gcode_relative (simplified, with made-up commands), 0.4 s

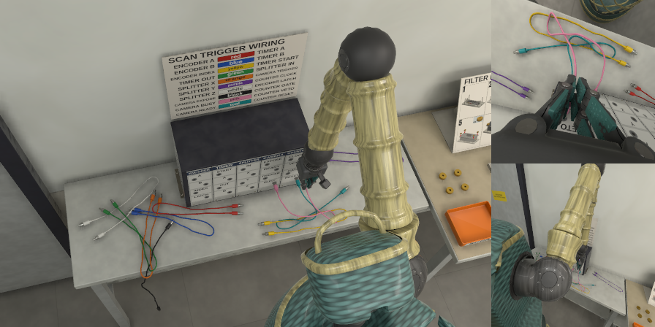R 480 -387 156, 9 -4 -99, 44 90 0, 5. Base. Camera 11 339 1729, 36 -34 -87, -65 -76 3

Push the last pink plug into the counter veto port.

G91 G1 X11.3 Y-5.9 Z3.7 A1.3 B2.7 C0.0 S0.0
